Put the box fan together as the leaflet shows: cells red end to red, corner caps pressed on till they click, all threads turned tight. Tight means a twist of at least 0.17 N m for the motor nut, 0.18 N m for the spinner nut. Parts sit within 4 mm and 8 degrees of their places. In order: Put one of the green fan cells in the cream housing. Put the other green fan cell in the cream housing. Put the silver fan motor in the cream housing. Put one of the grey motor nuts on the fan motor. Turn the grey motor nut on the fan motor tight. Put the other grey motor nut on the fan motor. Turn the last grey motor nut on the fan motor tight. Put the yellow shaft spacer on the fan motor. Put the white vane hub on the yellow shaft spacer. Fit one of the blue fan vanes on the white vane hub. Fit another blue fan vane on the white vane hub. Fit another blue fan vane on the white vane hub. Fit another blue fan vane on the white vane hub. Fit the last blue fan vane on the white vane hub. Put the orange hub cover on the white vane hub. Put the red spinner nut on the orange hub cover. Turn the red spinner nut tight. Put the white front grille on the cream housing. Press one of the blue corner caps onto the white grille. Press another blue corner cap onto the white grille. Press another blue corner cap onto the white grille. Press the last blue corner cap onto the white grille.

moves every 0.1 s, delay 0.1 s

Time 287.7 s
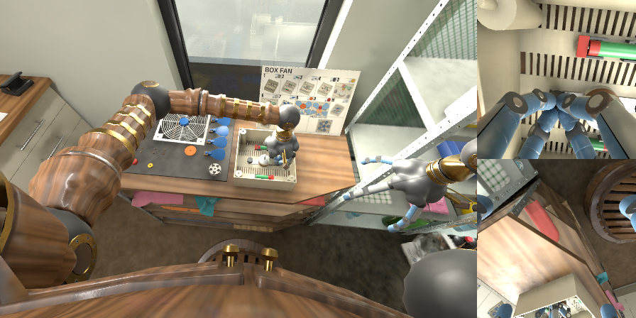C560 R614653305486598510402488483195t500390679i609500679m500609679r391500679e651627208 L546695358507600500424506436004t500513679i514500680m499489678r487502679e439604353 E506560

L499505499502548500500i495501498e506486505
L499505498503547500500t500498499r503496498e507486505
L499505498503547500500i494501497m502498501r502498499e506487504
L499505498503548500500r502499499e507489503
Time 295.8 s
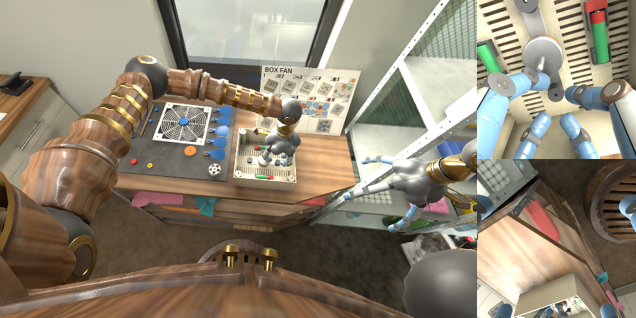C560 R614653305486599510402488483195t500390679i609500679m500609679r391500679e651627207 L546688358507600499458504591033t500528679i538513681m500475679r476499676e441589357 E506560

L478460498500499500500i489489498
L461463498500497501500t500499500i490492498
L446478499499496501500i494496498e451484496
L437496498499496501500e444492491
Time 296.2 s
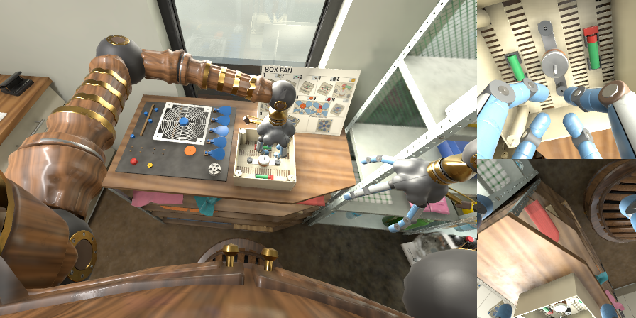C560 R614653305486598510402488483195t500390679i609500679m500609679r391500679e651627208 L534671357507600501455503589032t500526679i528501679m500475679r474500679e430578359 E506560

L434505498499495501500e443496487
L434507498499495502500e442499483
L434508497499495502500e445497480
L435508497499495502500e447495477
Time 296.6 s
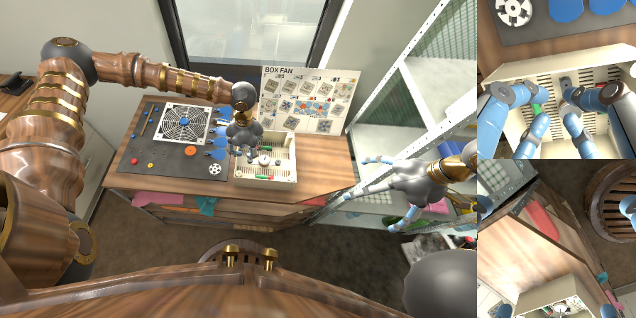C560 R615653305486598510402488483195t500390679i609500679m500609679r391500679e651627207 L505673356506600500449503586032t500526679i526500679m500475679r474500679e404575352 E506560

L435507498499495501500e446495472
L434508497500495501500e449494469
L434508497500495502500e452493467
L435507498499495502500e453491464
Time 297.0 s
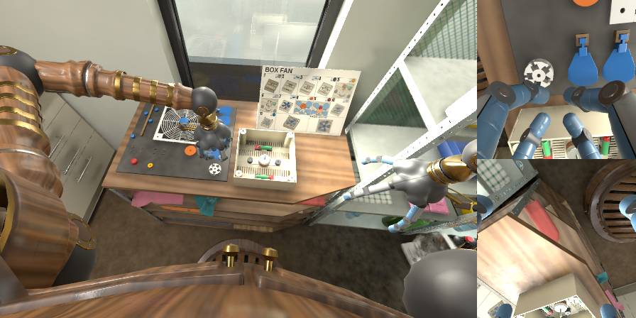C560 R615653305486598510402488483195t500390679i609500679m500609679r391500679e651627207 L476677355504600500442502581032t500526679i526500679m500475679r474500679e379572339 E506560

L435507498499495501500e456490461
L436508497500495501500
L435508497500495502500
L435507498500495502500
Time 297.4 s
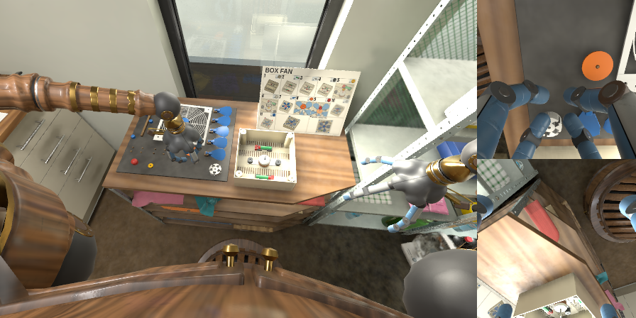C560 R615653305486598510402488483195t500390679i609500679m500609679r391500679e651628207 L448681354503600500436502577032t500526679i526500679m500475679r474500679e359569321 E506560

L436507498500495501500e471487459
L436507497500495501500
L437506498500496502500
L441507498500496502500
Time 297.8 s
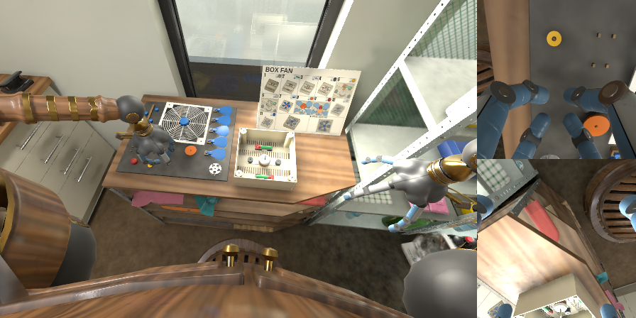C560 R615653305486598510402488483195t500390679i609500679m500609679r391500679e652627208 L419683353502600500430501572032t500526679i526500679m500475679r474500679e345563301 E506560

L457511498500496501500
L475513498
L489509499
hold
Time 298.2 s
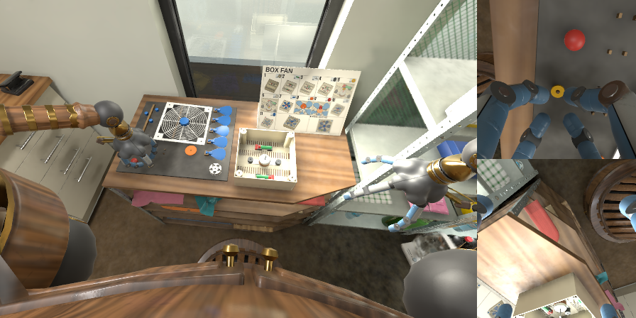C560 R615653305486599510402488483195t500390679i609500679m500609679r391500679e652627208 L402688353501600500427501569032t500526679i526500679m500475679r474500679e340563289 E506560

hold
hold
hold
hold
L501499499
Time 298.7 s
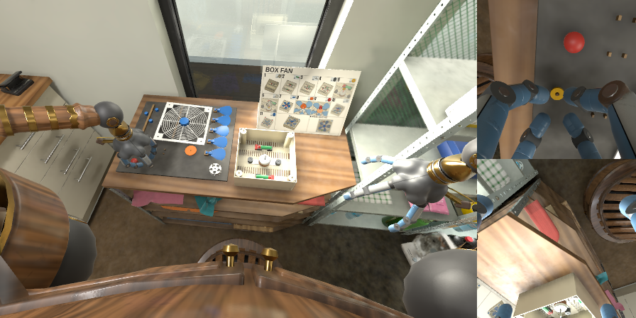C560 R615653305486599510402488483195t500390679i609500679m500609679r391500679e652627208 L402689353500600500427500569032t500526679i526500679m500475679r474500679e340564289 E506560

hold
hold
hold
L501510500
L501520500e503513507
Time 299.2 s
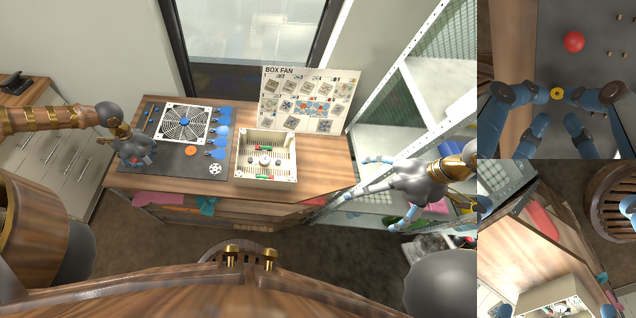C560 R615653305486599510402488483195t500390679i609500679m500609679r391500679e652627208 L402689353500600500427500569032t500526679i526500679m500475679r474500679e340564289 E506560

L501521500
L501517499
L500512499
L500508499
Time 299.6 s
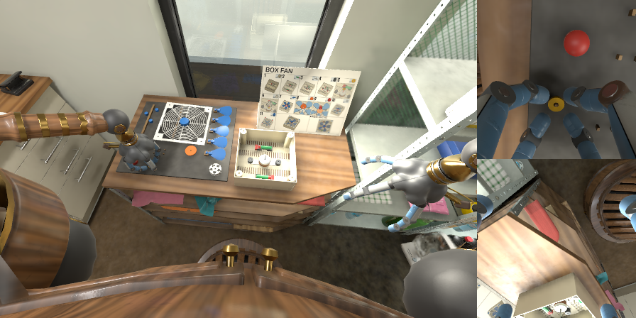C560 R615653305486599510402488483195t500390679i609500679m500609679r391500679e652627208 L403698353500600500427501569032t500526679i526500679m500475679r474500679e341570291 E506560

L500504498
hold
hold
Lt500498500i498500500m500502500r503500500
Lt500492500i492500500m500505500r508500500
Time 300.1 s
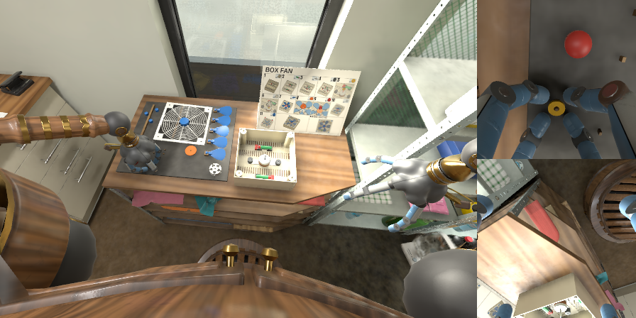C560 R615653305486599510402488483195t500390679i609500679m500609679r391500679e652628208 L403700353500600500427500569031t500525679i526500679m500475679r474500679e341571292 E506560

Lt500495500i490500500r505500500
Lt500495500i495500500m500505500r505500500
Lt500496500i495500500m500505500r505500500
Lt500498500i499500500m500503500r501500500
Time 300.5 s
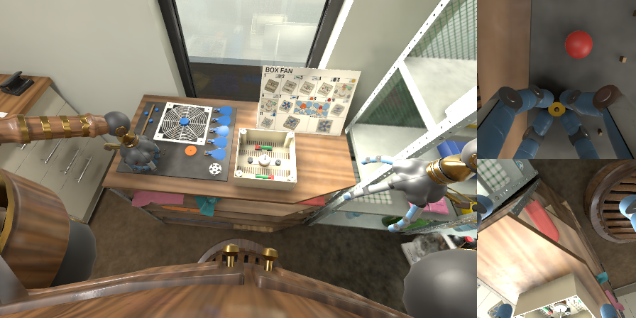C560 R615653305486599510402488483195t500390679i609500679m500609679r391500679e652628208 L403699353500600500427500569020t500519679i519500679m500480679r480500679e341571292 E506560

Lt500494496i489500494m500510494r510500494
Lt500488492i480500488m500518488r519500488
Lt500488492i480499488m500518489
Lt500488493
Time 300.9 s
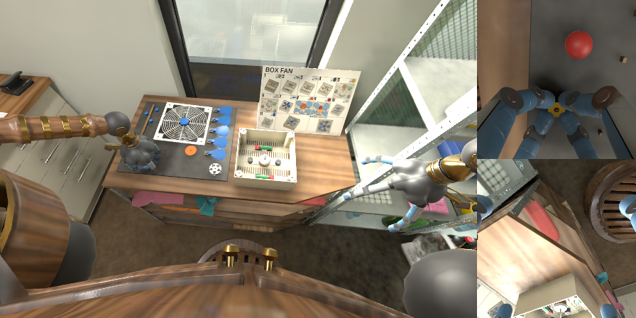C560 R615653305486599510402488483195t500390679i609500679m500609679r391500679e652627208 L403700353500600500427500569015t500517678i517501678m500483677r483499678e341571292 E506560

Lt500487492i479499487m499518489r520501488
Lt500486492i477499486m499520488r521501487
hold
L500498500r521502487
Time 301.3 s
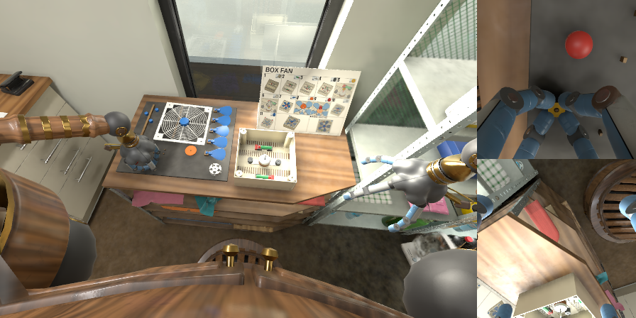C560 R615653305486599510402488483195t500390679i609500679m500609679r391500679e652627208 L403700353500600500427500569015t500517678i517501678m501483677r483499678e341571292 E506560

L500490500
L502481499
L512474499
L525472500
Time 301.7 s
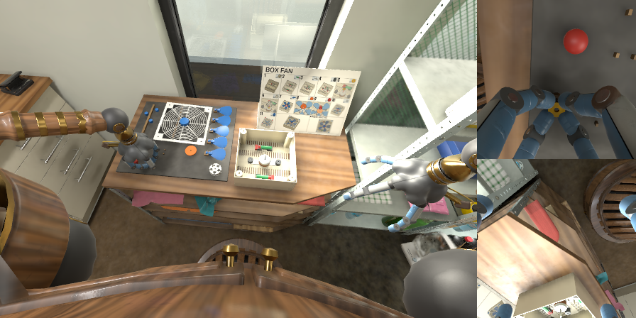C560 R615653305486599510402488483195t500390679i609500679m500609679r391500679e652627208 L404694353500600500427500569015t500517678i517501678m501483677r483500678e341569291 E506560

L544478501e513493528
L560487502
L566491502
L567491502
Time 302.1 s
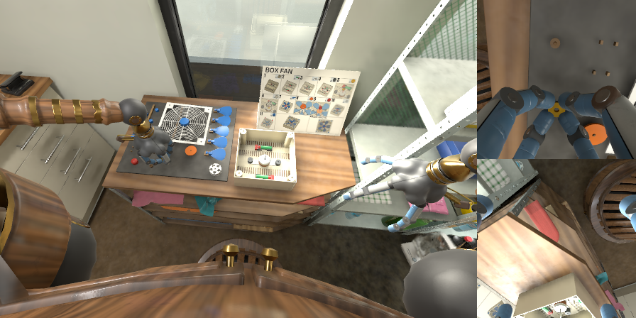C560 R615653305486599510402488483195t500390679i609500679m500609679r391500679e652628208 L425686354500600500427500569015t500517678i517501678m501483677r483500678e346566302 E506560

L566490501e535513547
L566490501i477498486m498520488r521502487e539511547
L565490501e543511545
L565490501e547511543
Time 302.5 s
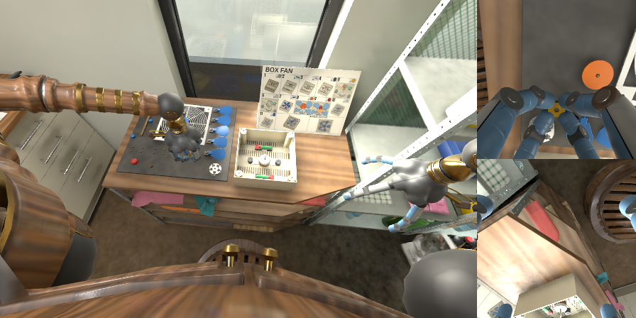C560 R615653305486599510402488483195t500390679i609500679m500609679r391500679e652627208 L455681356500600500427500569015t500517678i517501678m500483677r483500678e361572323 E506560

L565491502e551510541
L565491502
L565490502
L565490501e559506531
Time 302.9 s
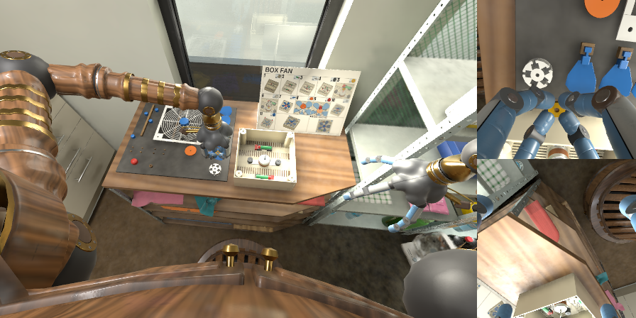C560 R615653305486599510402488483195t500390679i609500679m500609679r391500679e651628207 L484678357500600500427500569015t500517678i517500678m500483677r483500678e382576341 E506560

L565490501
L565490501
L563491502e560504518
L559492502e557501514
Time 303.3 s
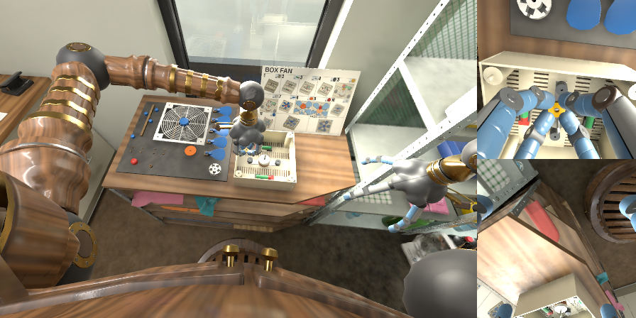C560 R615653305486599510402488483195t500390679i609500679m500609679r391500679e651628207 L514673358500600499427500569015t500517678i517500678m500483677r483500678e409579354 E506560

L544498501
L526505500
L510505499
L501501499
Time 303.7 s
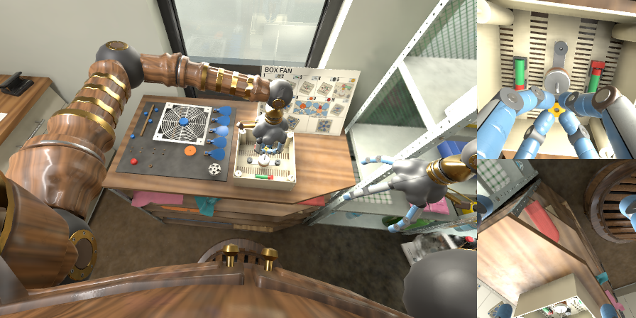C560 R614653305486599510402488483195t500390679i609500679m500609679r391500679e651627207 L531674359499600499427500569015t500517678i517500678m500483677r483500678e428580358 E506560

hold
hold
hold
hold
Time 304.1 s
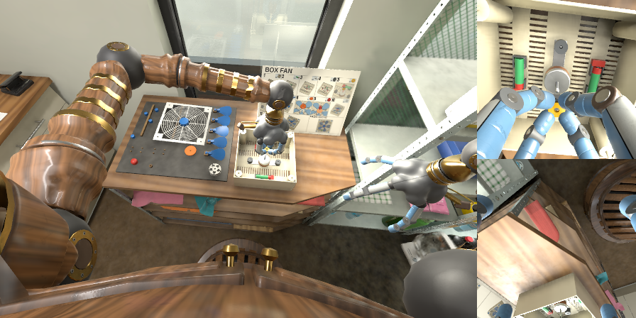C560 R614653305486599510402488483195t500390679i609500679m500609679r391500679e651628207 L531674359500600500427500569015t500517678i517500678m500483677r483500678e429581358 E506560

hold
L498500499
hold
hold
hold
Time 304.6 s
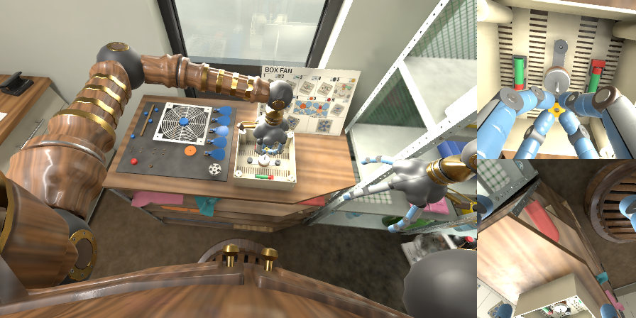C560 R614653305486598510402488483195t500390679i609500679m500609679r391500679e651628207 L531674359500600500427500569015t500517678i517500678m500483677r483500678e429581358 E506560

L499511499
L499523500i477500485m500519488r521502487
L499523500e506510499
L499517499e504507499
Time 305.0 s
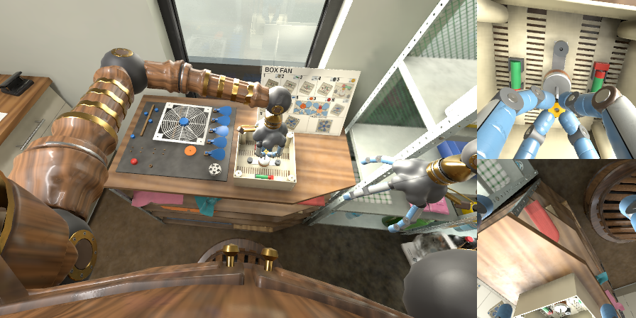C560 R614653305486598510402488483195t500390679i609500679m500609679r391500679e651627207 L531681359500600499427500569015t500517678i517501678m500483677r483500678e429584358 E506560

L499510499
L498507499
L499507499
L499507499
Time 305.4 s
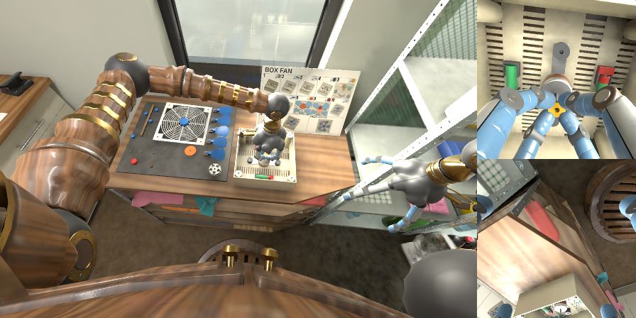C560 R614653305486598510402488483195t500390679i609500679m500609679r391500679e651628207 L531686359500600500427500569015t500517678i517501678m500483677r483500678e430587357 E506560

L500504499
hold
L499500499t501485491i476498485m499519489
hold
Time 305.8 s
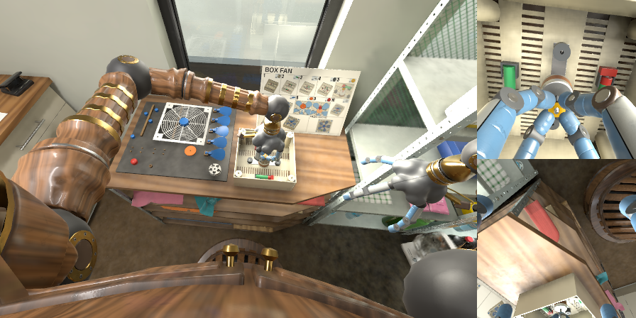C560 R614653305486598510402488483195t500390679i609500679m500609679r391500679e651628207 L531687359500600500427500569015t500517678i517501678m500483677r483500678e430588357 E506560

L498500499
L498500499
hold
L499500499
L499501499
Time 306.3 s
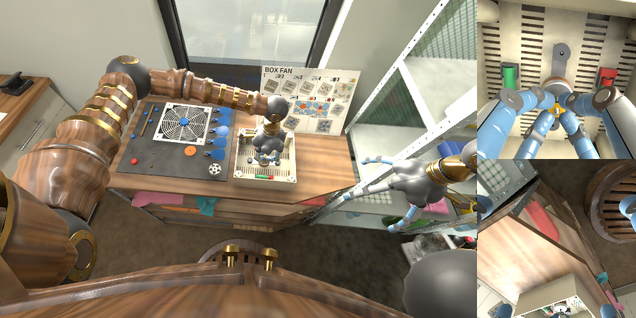C560 R614653305486598510402488483195t500390679i609500679m500609679r391500679e651628207 L531688359500600500427500569015t500517678i516500678m500483677r483500678e430589357 E506560

L500501499
L499503499
L499506499
L499508499
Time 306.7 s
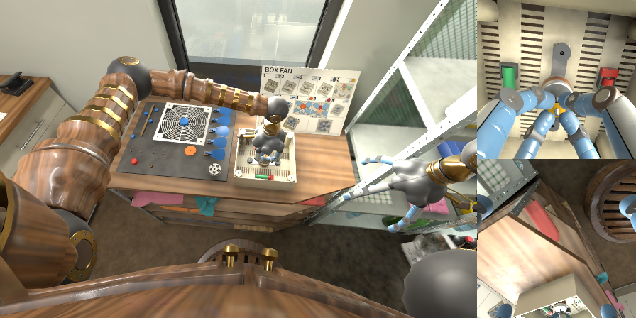C560 R614653305486598510402488483195t500390679i609500679m500609679r391500679e651628207 L531689359500600500427500569015t500517678i516500678m500483677r483500678e430589357 E506560

L499507499
L499504499
hold
hold
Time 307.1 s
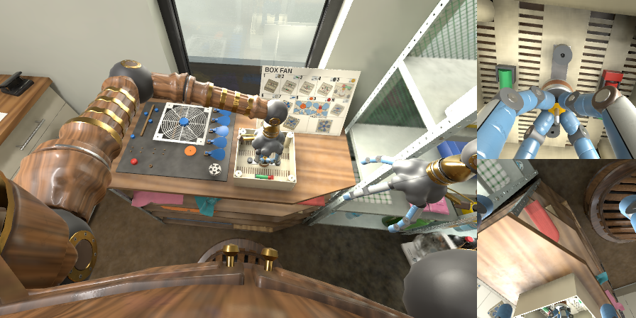C560 R614653305486598510402488483195t500390679i609500679m500609679r391500679e651628207 L531692359500600500427500569015t500517678i516500678m500483677r483500678e431591356 E506560

hold
Lt500493496i488500493m500510495r511501494
Lt500501500i499500500m500501500r501500500
Li501500500m500499500r499500500
Lt500501500i501500500m500499500r499500500
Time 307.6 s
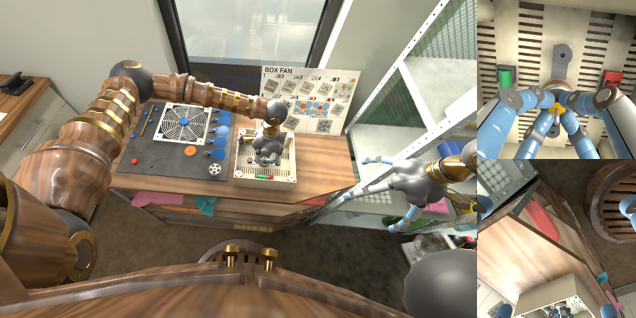C560 R614653305486598510402488483195t500390679i609500679m500609679r391500679e651628207 L531692359500600500427500569017t500519678i518501678m500482678r481500678e431591356 E506560

Lt500501499i501500499m500498499r499500499
Lt500502499i502500499m500498499r498500499
Lt500505500i506499500m500495500r495500500
Lt500505501i506499501m500495501r495500501
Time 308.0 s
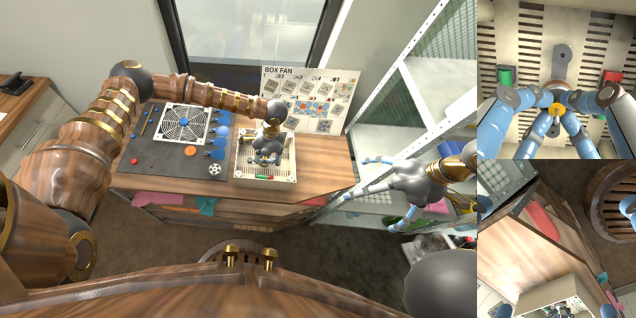C560 R614653305486598510402488483195t500390679i609500679m500609679r391500679e651628207 L531692359500600500427500569022t500521677i520501678m500479677r479500678e431591356 E506560

hold
Lm500498501
hold
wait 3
L499494499
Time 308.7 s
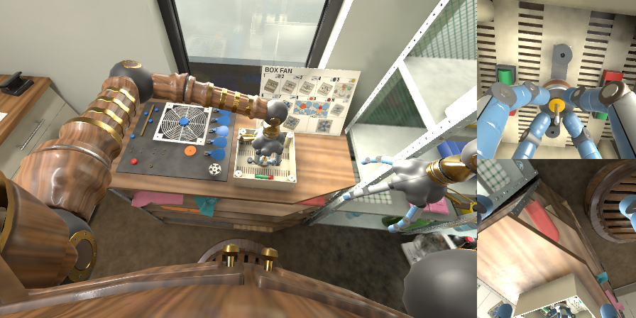C560 R614653305486598510402488483195t500390679i609500679m500609679r391500679e651628207 L531692359500600500427500569031t500525678i525500679m500475679r475500679e431591356 E506560

L499485499
L498477500e499486503
L498473499e500482504
L499477499
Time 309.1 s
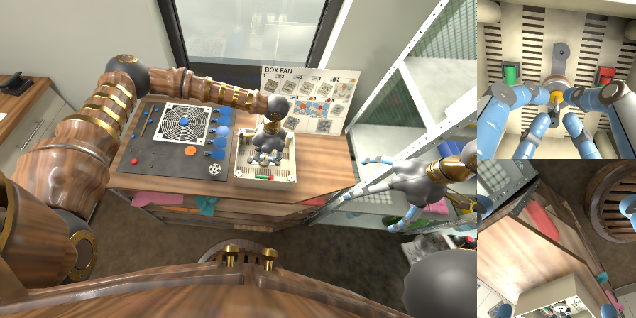C560 R614653305486598510402488483195t500390679i609500679m500609679r391500679e651628207 L531685359500600500427500569031t500525678i525500679m500475679r475500679e430588357 E506560

hold
L499498499
hold
hold
L493486498t500506500i506500500m500494500r494500500
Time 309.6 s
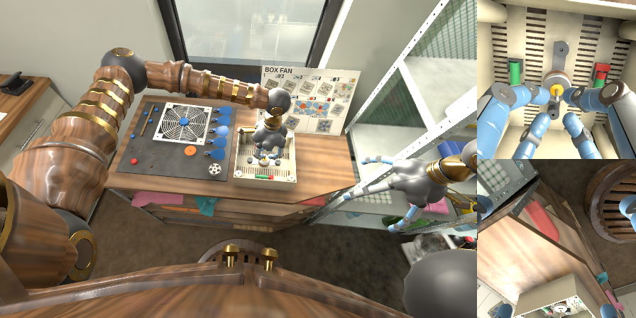C560 R614653305486598510402488483195t500390679i609500679m500609679r391500679e651628207 L531681359500600500427500569031t500525678i525500679m500475679r475500679e429584358 E506560

L483475496t500512500i512500500m500488500r488500500
L464482493t500515500i515500500m500485500r485500500
L446496489e452492491
L438502487e445493486
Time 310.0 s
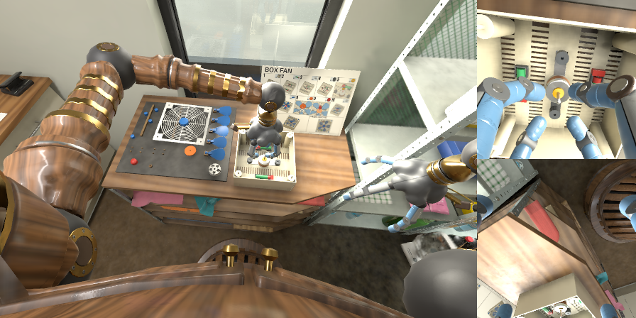C560 R614653305486598510402488483195t500390679i609500679m500609679r391500679e651628207 L523674358500600500427500569052t500537678i535500678m500465679r465500678e420581357 E506560

L437503488e445494482
L438503488r499500500
L439505487
L445512488
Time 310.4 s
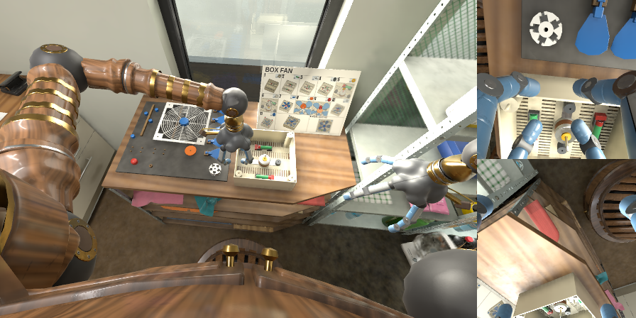C560 R615653305486598510402488483195t500390679i609500679m500609679r391500679e651628207 L496675352501600500427500569063t500542678i541500679m500459679r459500679e395577348 E506560

L455519490500500501500e466502478
L472524494e482506487
L488524498
L497515499
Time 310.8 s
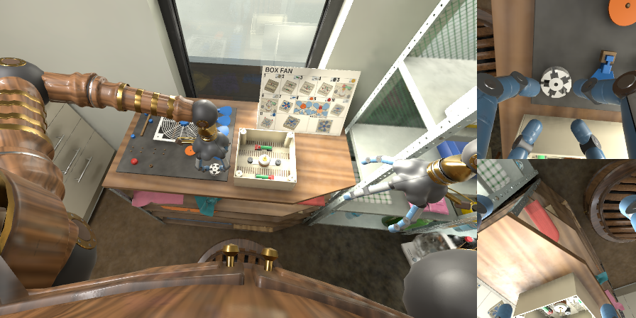C560 R615653305486598510402488483195t500390679i609500679m500609679r391500679e652628208 L477683348501600501427500569063t500542678i541500679m500459679r459500679e379579338 E506560

L500504499
hold
hold
L498511499
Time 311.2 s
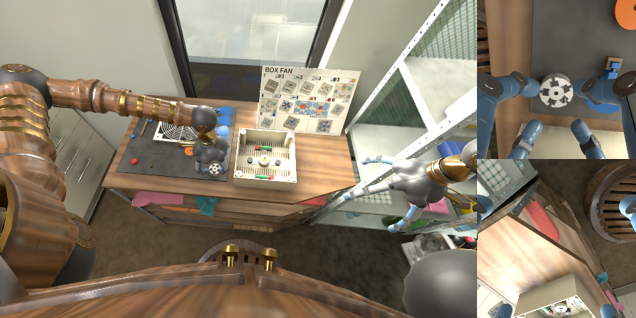C560 R615653305486598510402488483195t500390679i609500679m500609679r391500679e651628207 L476687348500600500427500569063t500542678i541500679m500459679r459500679e378581337 E506560

L499522499
L500523499
L499519500
L499514499
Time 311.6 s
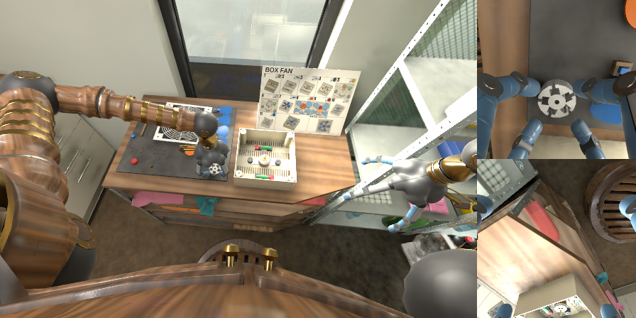C560 R615653305486599510402488483195t500390679i609500679m500609679r391500679e651628207 L476695348500600500427500569063t500542678i541500679m500459679r459500679e380586337 E506560

L499510499
L499505499
hold
hold
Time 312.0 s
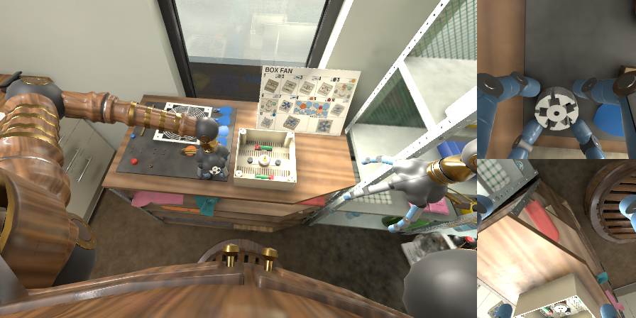C560 R615653305486599510402488483195t500390679i609500679m500609679r391500679e651628207 L476700348500600500427500569063t500542678i541500679m500459679r459500679e380589337 E506560

Lt500496500i495500500m500505500r505500500
Lt500490500r510500500
Lt500494500i495500500m500505500r505500500
Lt500496500i495500500m500505500r505500500
Lt500501500i495500500m501500500r500499500
